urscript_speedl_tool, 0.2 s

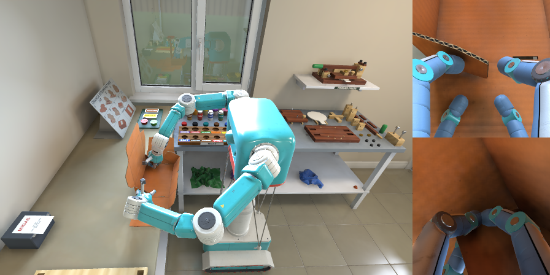R -261 860 919, -29 94 19, -20 -26 94, 1, tips 0 -6 123, 7 0 123, 0 8 121, -7 0 123. L -235 834 662, -2 68 73, 70 -52 49, 44, tips 0 29 123, 30 0 123, 0 -28 123, -28 0 123. Base. Camera 877, 3 58 81, 100 -5 0

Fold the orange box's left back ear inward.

speedl(in_tool([0.000, 0.000, 0.000, 0.00, 0.00, 0.00]), a=5) # right
rq_move(255) # right
set_thumb([0.000, 0.000, 0.000]) # right
set_index([0.000, 0.000, 0.000]) # right
set_middle([0.000, 0.000, 0.000]) # right
set_ring([0.000, 0.000, 0.000]) # right
speedl(in_tool([0.045, 0.083, 0.097, 0.00, 0.00, 0.00]), a=5) # left
rq_move(164) # left
set_thumb([0.000, 0.000, 0.000]) # left
set_index([0.000, 0.000, 0.000]) # left
set_middle([0.000, 0.000, 0.000]) # left
set_ring([0.000, 0.000, 0.000]) # left
set_base([0.000, 0.000, 0.00])
